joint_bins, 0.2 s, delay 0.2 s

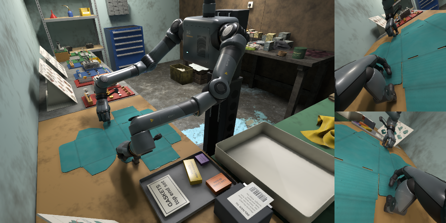R joints 38 24 -23 60 77 -65 -59, 646 -132 3, -1 18 -98, 38 91 16, 13, tips 16 25 108, 26 65 109, 6 44 75, -13 40 67. L joints 41 32 -24 51 89 -69 -70, 647 224 4, -1 -19 -98, -38 91 -17, 13, tips 16 -25 109, 26 -65 109, 6 -44 75, -13 -40 67. Torso joints 692. Base. Camera 797 857 597, -42 -76 -50, -86 50 -5

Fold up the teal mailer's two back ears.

128 131 131 125 131 125 122 0 128 128 128 128 128 128 128 128 128 128 128 128 127 125 126 132 125 131 133 0 128 128 128 128 128 128 128 128 128 128 128 128 128 128 128 128
